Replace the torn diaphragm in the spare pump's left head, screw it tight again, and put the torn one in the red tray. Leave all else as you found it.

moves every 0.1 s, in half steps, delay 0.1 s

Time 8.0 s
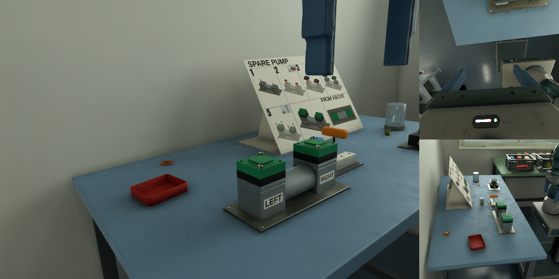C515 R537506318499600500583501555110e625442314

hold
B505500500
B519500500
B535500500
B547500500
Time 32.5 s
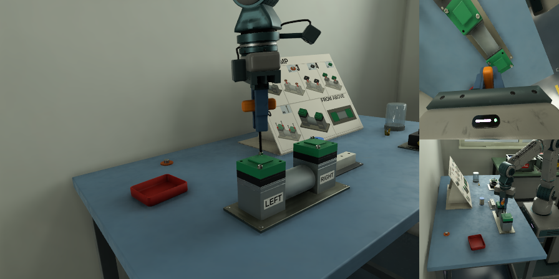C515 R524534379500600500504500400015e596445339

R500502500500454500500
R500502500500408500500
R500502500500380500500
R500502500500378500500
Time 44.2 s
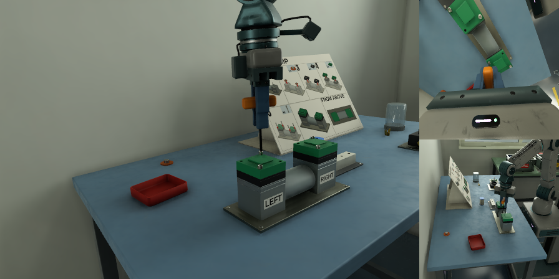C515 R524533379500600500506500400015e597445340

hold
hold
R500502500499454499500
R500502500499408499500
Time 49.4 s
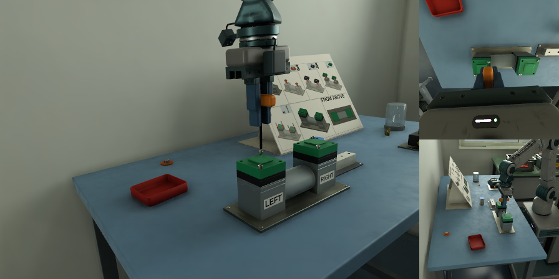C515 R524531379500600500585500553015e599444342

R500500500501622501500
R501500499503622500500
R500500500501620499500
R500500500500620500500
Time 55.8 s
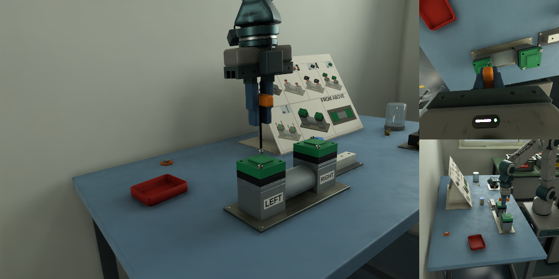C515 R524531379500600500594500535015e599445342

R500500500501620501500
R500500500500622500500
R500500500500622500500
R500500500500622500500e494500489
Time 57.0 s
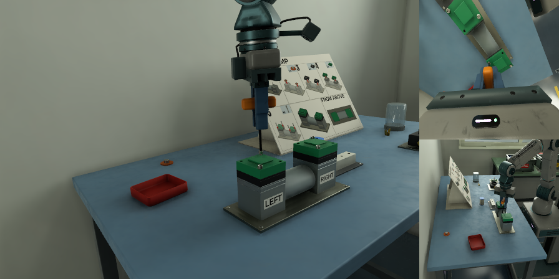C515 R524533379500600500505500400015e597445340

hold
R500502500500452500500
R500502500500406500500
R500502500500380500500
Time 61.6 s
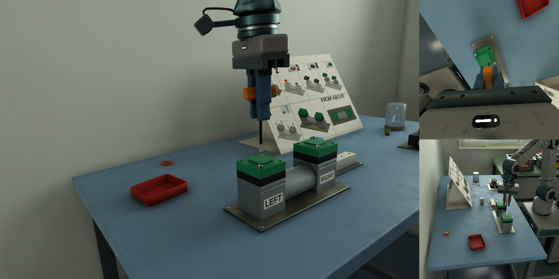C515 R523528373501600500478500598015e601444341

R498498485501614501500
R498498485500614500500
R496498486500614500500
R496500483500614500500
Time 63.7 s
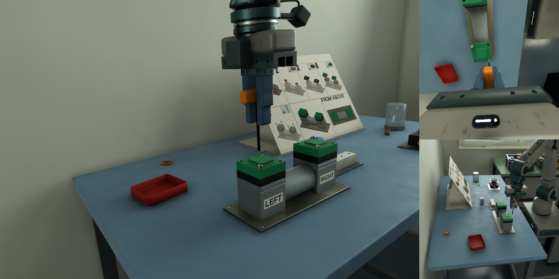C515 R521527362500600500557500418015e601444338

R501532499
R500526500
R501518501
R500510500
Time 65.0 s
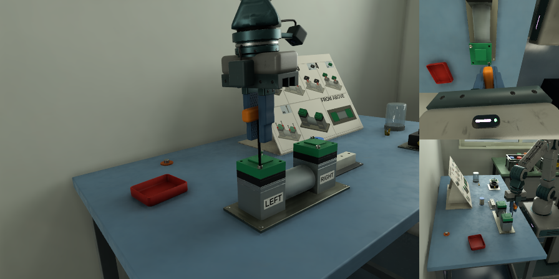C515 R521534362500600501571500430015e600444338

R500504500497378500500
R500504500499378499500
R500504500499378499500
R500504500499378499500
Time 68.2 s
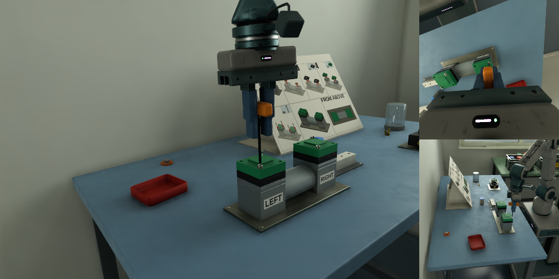C515 R521532362500600500404500471015e601444341

R500500500501620501500
R501500499503622500500
R500500500501622499500
R501500501500622500500
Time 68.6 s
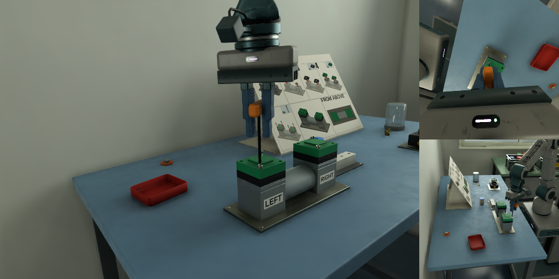C515 R521532362500600500414500551015e601444340

R501500501500620500500
R501500501501620501500
R499500499501622501500
R500500500501622501500
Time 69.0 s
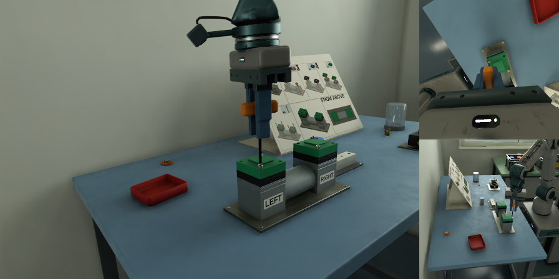C515 R521532362500600500480500598015e601444340

R500498500500622500500
R500500500500620500500
R500500500500622500500
R501500499501622501500
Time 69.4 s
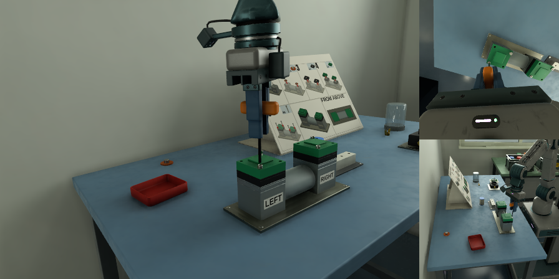C515 R521532362500600500560500580015e600444339

R500500500501622501500
R500500500500620500500
R500500500500620500500
R500500500500622500500
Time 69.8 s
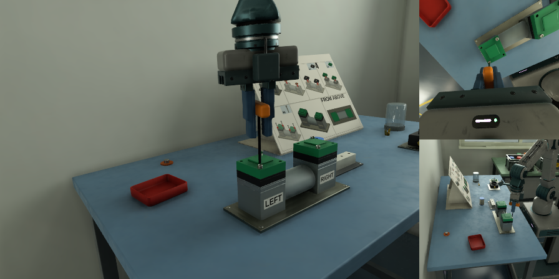C515 R521532362500600500600500509015e600444339

R500500500501622501500
R500500500501622501500
R501498501503620500500
R500498500501614499500
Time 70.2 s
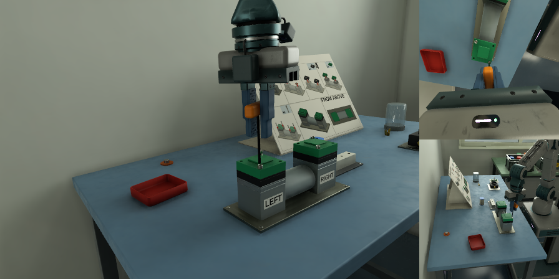C515 R521532362500600500573500432015e600444338

R500502500500590500500
R500504500500562500500
R501508501501536501500
R501512501501520501500
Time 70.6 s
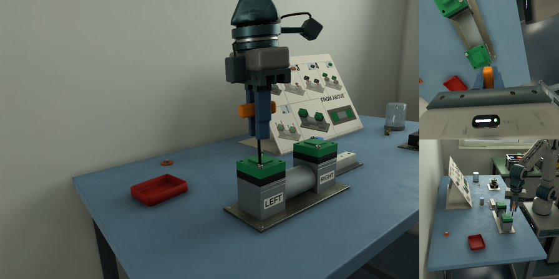C515 R521533362500600500526500403015e600444338

R500510500500510500500
R500504500
hold
hold
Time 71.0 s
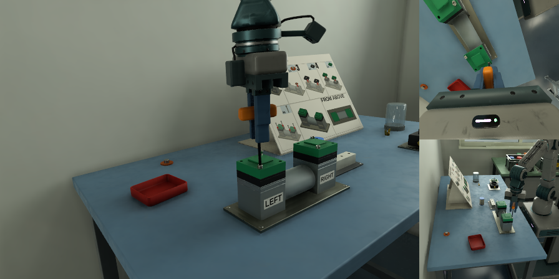C515 R521534362500600500519500402015e599444338

R500502500500454500500
R500502500500406500500
R500502500499378499500
R500502500499378499500
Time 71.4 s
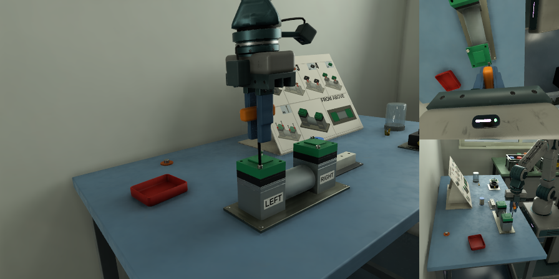C515 R521534362500600500555500417015e600444338

R500502500499378499500
R500502500497376500500
R500502500499376499500
R500502500499378499500
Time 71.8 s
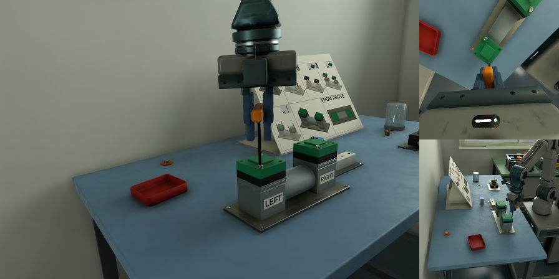C515 R521534362500600500599500486015e600444339

R500502500500378500500
R500502500497378500500
R500502500499378499500
R500502500499378499500
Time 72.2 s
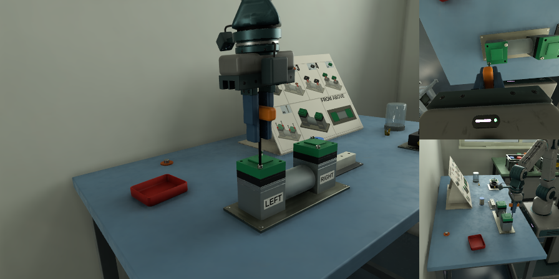C515 R521534362500600500577500564015e600444339

R500504500500378500500
R500504500500378500500
R500504500500378500500
R500504500499378499500
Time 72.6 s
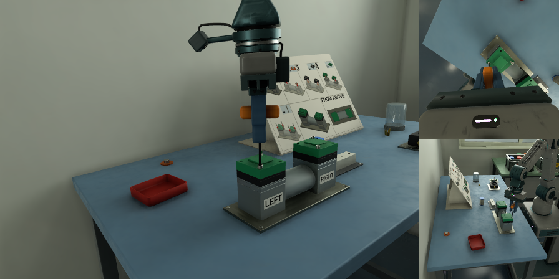C515 R521534362500600500504500600015e600444340

R500504500499378499500
R500504500500380500500
R501504501500392500500
R501504501500406500500
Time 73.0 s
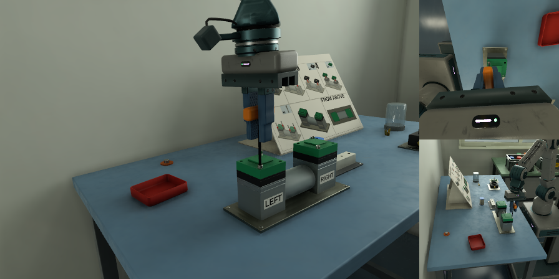C515 R521534362500600500429500570015e600444341

R500504500499422499500
R500504500500438500500
R500504500500462500500
hold
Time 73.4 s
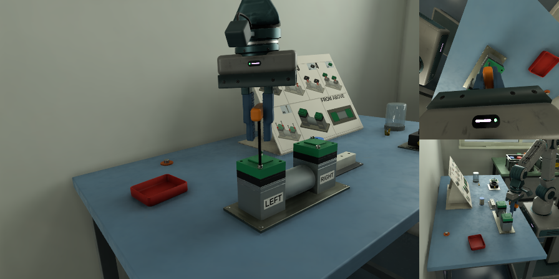C515 R521534362500600500404500528015e601444341

hold
hold
R500496500500512500500
R500488500500530500500
R500488500500566500500
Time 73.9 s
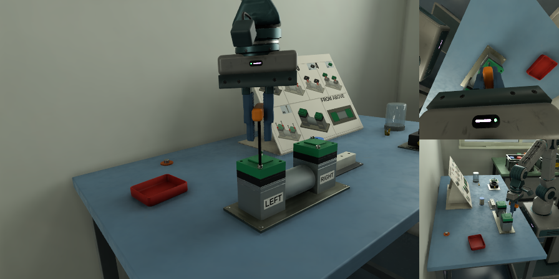C515 R521534362500600500404500526015e601444341

R501492501500598500500
R500498500500616500500
R500500500500620500500
R500500500503620500500
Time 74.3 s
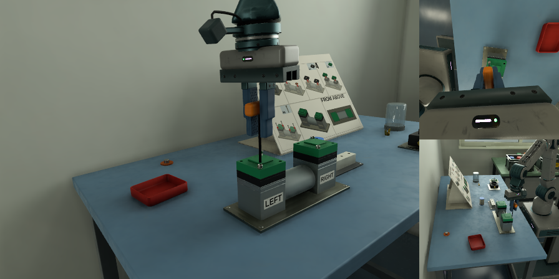C515 R521532362500600500434500575015e601444340

R500500500503620500500
R500500500500622500500
R500500500500622500500
R500500503500622500500
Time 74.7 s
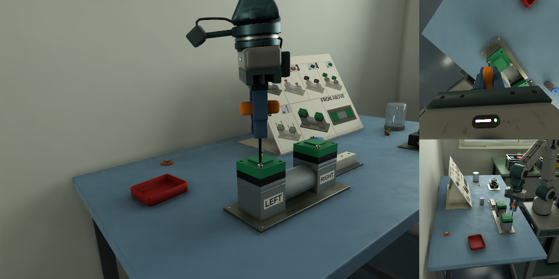C515 R521532362500600500512500599015e601444340

R500500500501620501500
R500500500501622501500
R501500499501622501500
R500500500500622500500
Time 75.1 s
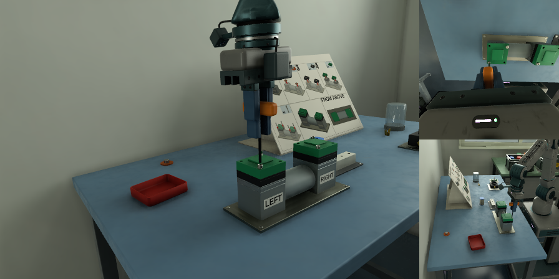C515 R521532362500600500582500558015e601444339

R500500500500620500500
R500498500500620500500
R500500500501622501500
R500500500501622501500
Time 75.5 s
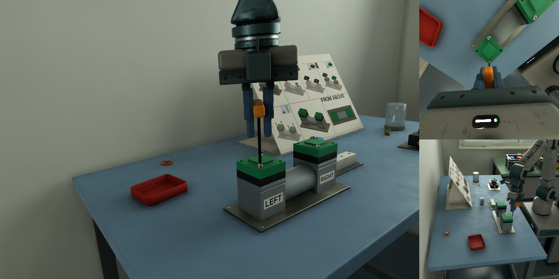C515 R521532362500600500598500478015e600444339

R500500500501618501500
R500500500500598500500
R500500500500574500500
R501500501501554499500
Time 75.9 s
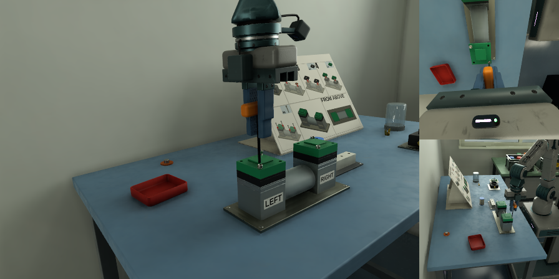C515 R521532362500600500554500416015e600444338

R501502501501544499500
R500508500500532500500
R500514500500522500500
hold
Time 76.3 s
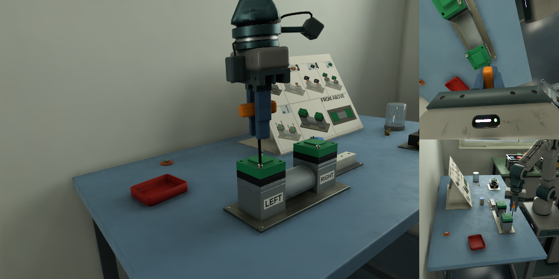C515 R521533362500600500524500403015e600444338

hold
R500502500500500500500
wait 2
R500502500500452500500
R500502500500406500500
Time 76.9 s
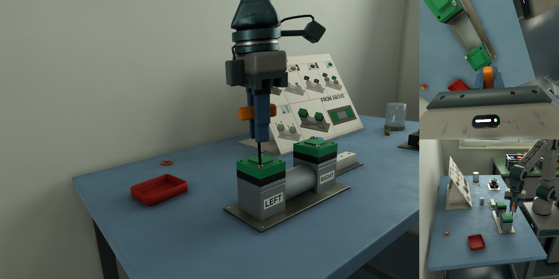C515 R521534362500600500519500402015e600444339

R500502500499380501500
R501502501497378500500
R500504500499376499500
R500504500499376499500
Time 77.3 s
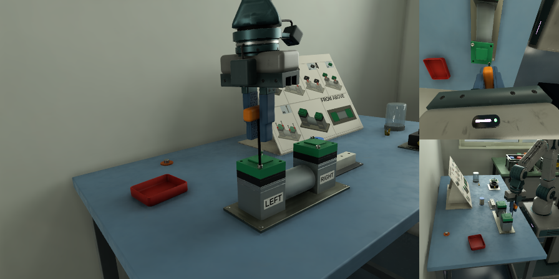C515 R521534362500600500578500438015e600444339

R500504500500378500500
R501504501499378499500
R500504500500376500500
R500504500499376499500
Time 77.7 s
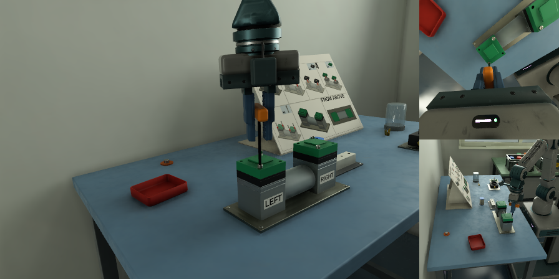C515 R521534362500600500599500516015e600444340

R501504501499378499500
R500504500499378499500
R501504501500376500500
R501504501500376500500
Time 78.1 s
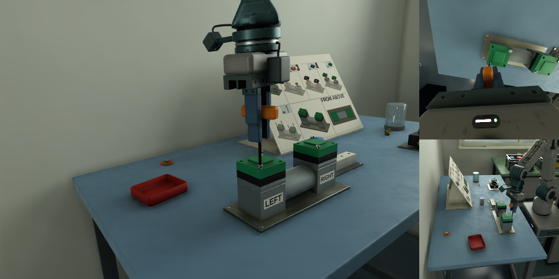C515 R521534362500600500554500584015e600444340

R501504501500378500500
R500504500500378497500
R500504500500376497500
R501504501499378499500
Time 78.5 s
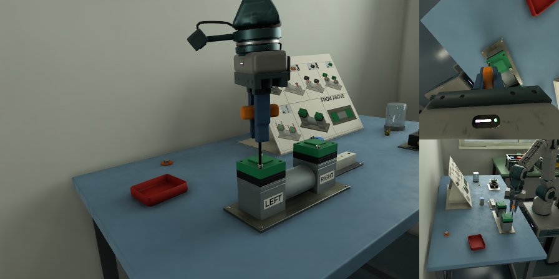C515 R521534362500600500474500597015e601444341

R501504501499390501500
R501504501500404500500
R500504500501422499500
R501504501499436499500e496500496
